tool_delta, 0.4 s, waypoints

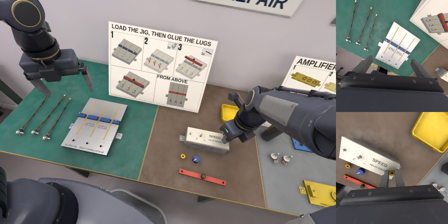R 263 503 232, 0 100 0, 93 0 36, 17. L -267 372 316, 0 100 0, 97 0 26, 110. Base. Camera 575, 7 83 56, 100 -8 0

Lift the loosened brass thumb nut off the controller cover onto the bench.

R501498501500500479483 L500500500 B500500500
